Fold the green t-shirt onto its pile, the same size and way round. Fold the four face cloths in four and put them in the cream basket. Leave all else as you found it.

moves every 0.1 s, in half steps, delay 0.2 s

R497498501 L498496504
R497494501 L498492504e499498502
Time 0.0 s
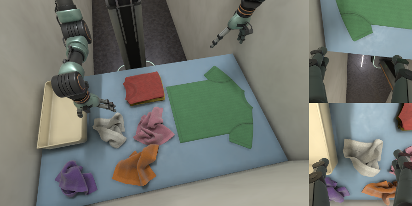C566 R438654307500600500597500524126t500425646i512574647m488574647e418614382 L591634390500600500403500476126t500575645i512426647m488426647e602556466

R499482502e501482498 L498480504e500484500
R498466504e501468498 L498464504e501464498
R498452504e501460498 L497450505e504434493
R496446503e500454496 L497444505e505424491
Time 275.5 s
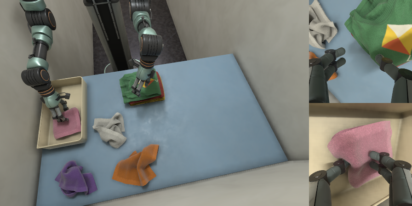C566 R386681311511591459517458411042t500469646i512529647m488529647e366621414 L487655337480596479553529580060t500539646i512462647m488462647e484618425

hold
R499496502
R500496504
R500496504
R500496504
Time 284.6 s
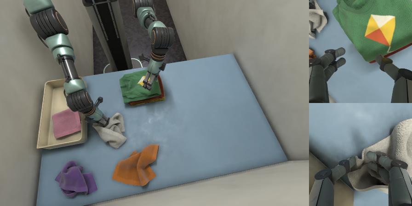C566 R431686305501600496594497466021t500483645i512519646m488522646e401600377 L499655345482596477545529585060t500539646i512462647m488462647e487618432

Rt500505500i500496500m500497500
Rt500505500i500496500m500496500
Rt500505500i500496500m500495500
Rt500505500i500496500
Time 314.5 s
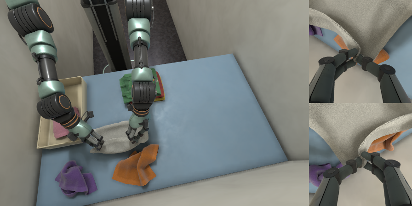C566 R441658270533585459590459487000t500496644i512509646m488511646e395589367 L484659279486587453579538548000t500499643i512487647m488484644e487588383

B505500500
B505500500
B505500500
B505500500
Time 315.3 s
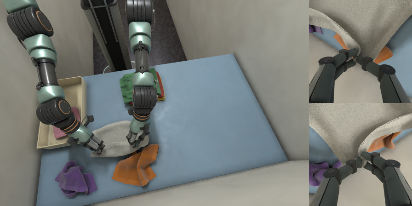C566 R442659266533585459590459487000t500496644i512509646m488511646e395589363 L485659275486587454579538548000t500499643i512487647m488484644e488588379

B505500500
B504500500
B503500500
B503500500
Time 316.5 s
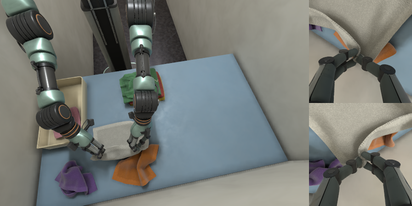C566 R443659263533585459590459487000t500496644i512509646m488511646e396589360 L486659271486587454579538548000t500499643i512487647m488484644e489588376

R500460509508500502500 L499460511504500500500
R498460508508498502500 L497462510506502501500
R498460508505498503500 L498462508
R498460508505498503500 L499460506504500502500
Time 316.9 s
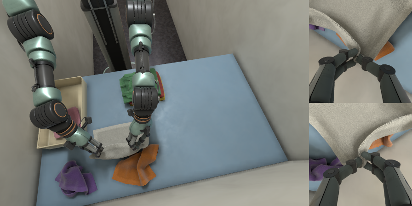C566 R443653264532587463591460485000t500496644i512509646m488511646e397590360 L486653272486589456579537549000t500499643i512487647m488484644e488590377

R499462511508500502500 L499464511506500501500
R500460509508500502500 L500460509506502501500
R500462509508498502500 L500460509506502501500
R498464508506498501500 L500464509
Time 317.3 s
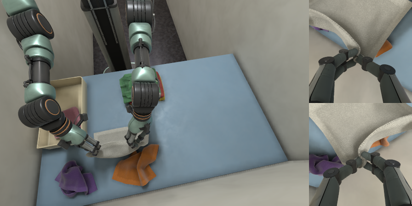C566 R443645265531589467591463484000t500496644i512509646m488511646e397589360 L486645274484590460579536550000t500499643i512487647m488484644e488590377

R497476505 L499476506502500501500
R497492505 L497492505502500501500
hold
hold
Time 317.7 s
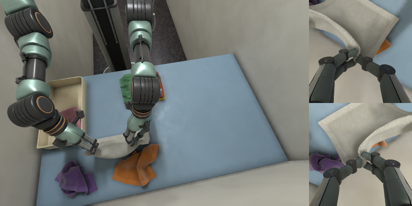C566 R443640266530591471592464484000t500496644i512509646m488511646e398587359 L486640274483591462579535551000t500499643i512487647m488484644e488589377

hold
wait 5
R499500502 L501500503
R502514492494502499500 L502514492494500499500
R502530483490502497500 L503530481490498497500
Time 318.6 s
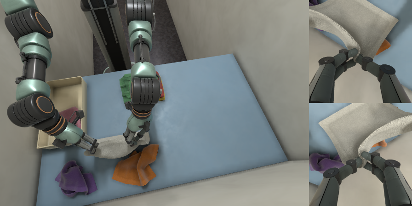C566 R443640266530591471592464484000t500496644i512509646m488511646e398587359 L486640274483591463579535551000t500499643i512487647m488484644e488588376

R502538480486502497500 L503538479489498496500
R502536480486502497500 L503536481488498498500
R502536488486502497500 L502536488488500498500
R502532492486502497500 L502534492489500496500
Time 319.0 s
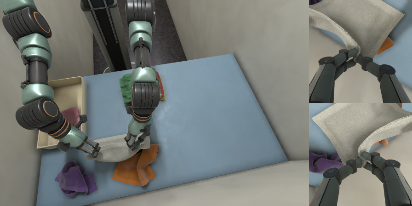C566 R443645262531588465591462485000t500496644i512509646m488511646e397586358 L486645271485589457579537549000t500499643i512487647m488484644e488587375

R500534500487502495500 L499532497489498496500
R499530502487502495500 L499532502488498498500
R496532507 L499532506
R497530510496500500500 L499530511
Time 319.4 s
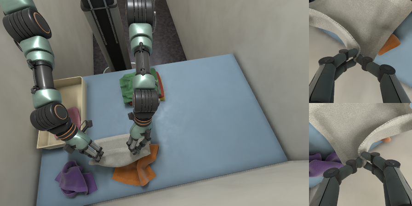C566 R444653259533584456590458488000t500496644i512509646m488511646e397587358 L487653267487586450579539547000t500499643i512487647m488484644e489586375

R497528514 L499526515
R496526520 L497528521
R495526525 L495526525
R495526527 L495526527
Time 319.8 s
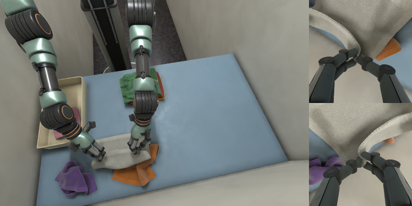C566 R444661260534581453589457489000t500496644i512509646m488512646e396589359 L487661268488584447579540546000t500499643i512487647m488484644e489588376

R494526528504500500500 L494526528504500500500
R494526528511500501500 L493526530506500501500
R494526531512498502500 L493526533508502502500
R492524535511498504500 L494528536510502503500
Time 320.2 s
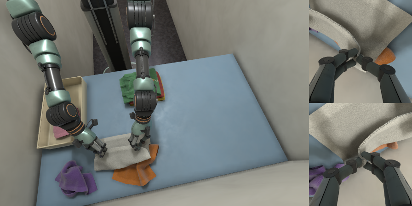C566 R443667265534582453589457489000t500496644i512509646m488512646e396593363 L486667273488585449579540546000t500499643i512487647m488484644e488592379

R491526536513498505500 L495524534510502503500
R493522533511498504500 L493522533508502502500
R493520530508500502500 L494522531507500499500
R493522530504500500500 L494520528507500499500
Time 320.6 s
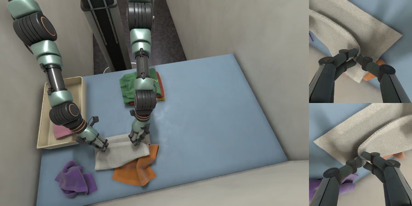C566 R442674271532587462591460486000t500496644i512509646m488511646e396594363 L485673279485588454579538548000t500499643i512487647m488484644e488595382

R495520527505498498500 L495520527507500499500
R495518525 L495520525506500501500
R495516522503500499500 L495518522506500501500
R495516522503500499500 L497514519507500499500
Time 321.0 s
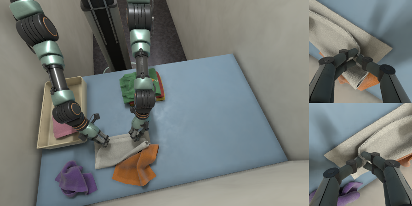C566 R440679277532589466591461485000t500496644i512509646m488511646e395597366 L484679285485590459579535550000t500499643i512487647m488484644e487598384

R497506514 L497506514
hold
hold
R499496502 L501496503
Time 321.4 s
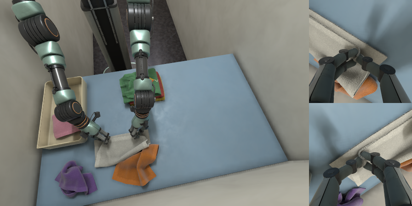C566 R440682280533589468591461484000t500496644i512509646m488511646e394599368 L483682288485592463579533551000t500499643i512487647m488484644e487598384

hold
hold
hold
hold
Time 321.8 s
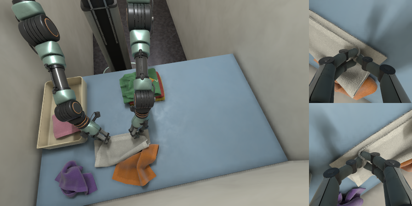C566 R440682280533589468591461484000t500496644i512509646m488511646e394599368 L483682288485592463579533551000t500499643i512487647m488484644e487598384

R497496510 L497494510
R496492516 L496492516
R496490520 L496490520
R497490519 L497490519
R498494512
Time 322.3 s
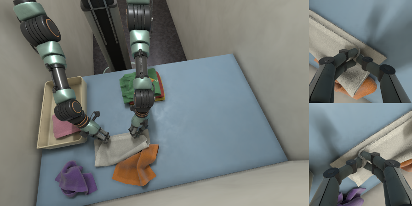C566 R439682281533589468591461484000t500496644i512509646m488511646e394601370 L482682290485592463579533551000t500499643i512487647m488484644e486600386

hold
hold
hold
hold
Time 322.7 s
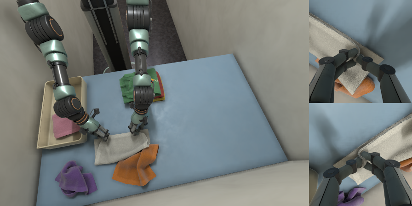C566 R439681284533589468591461484000t500496644i512509646m488511646e394604374 L482681292485592463579533551000t500499643i512487647m488484644e485603389

hold
R498488504t500521486i500483491m500483491 L500488504t500482488i500521490m500512495
R498482504t500499497i500502498m500500498 L500480504t500504498i500503497m500499500
R501484503t500473502i500524501m500521501 L498482504t500529503i500483500m500483502
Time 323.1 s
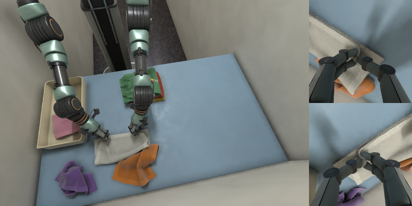C566 R439681283533589468591461484000t500496644i512509646m488511646e394604374 L482681292485592463579533551000t500499643i512487647m488484644e485603389

R501492503t500463502i500527502m500528501 Lt500535503i500475500m500478502
Rt500463502i500532501m500530501 L499496502t500535503i500473501m500477502
R499496502t500480500i500517500m500517500 Lt500521500i500484500m500488501
Rt500493499m500506499 Lt500510500i500494500
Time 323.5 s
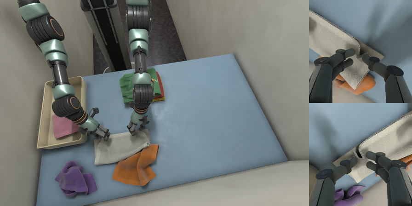C566 R439679283533589468591461484030t500477646i512524647m488525647e394605375 L482679292485592463579533551027t500519645i512477646m488473646e484604391

Rm500501500 Lt500503500
Rt500501500m500499500
hold
hold
R499496502 L499496502
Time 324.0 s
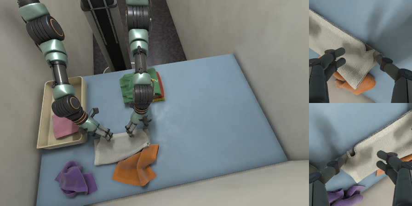C566 R439678283533589468591461484065t500459646i512541647m488540646e394605375 L482678292485592463579533551061t500539646i512462647m488462647e484604390

hold
R499494502 L499494502
R500488504 L500488504
R499482506 L499480506
R498472508 L498470508
R498462508 L498462508
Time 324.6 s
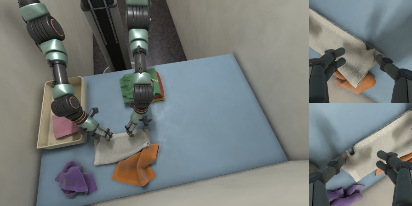C566 R439677283533589468591461484065t500459646i512541647m488540646e394605375 L482677292485592463579533551061t500539646i512462647m488462647e484604391

R498456508 L497458510
R497456510 L498456508
R499470506 L499472506
hold
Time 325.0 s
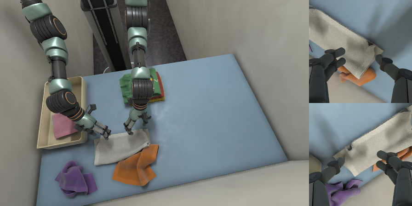C566 R439670285533589468591461484065t500459646i512541647m488540646e394607379 L482669293485592463579533551061t500539646i512462647m488462647e483607394

L499498502
hold
hold
hold
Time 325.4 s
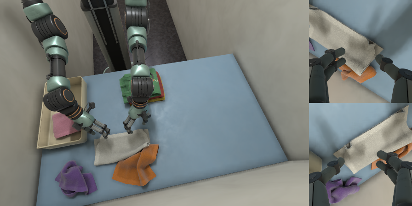C566 R439667285533589468591461484065t500459646i512541647m488540646e395608380 L482667293485592463579533551061t500539646i512462647m488462647e482607395

R499498502
L500498500
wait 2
R499498502
hold
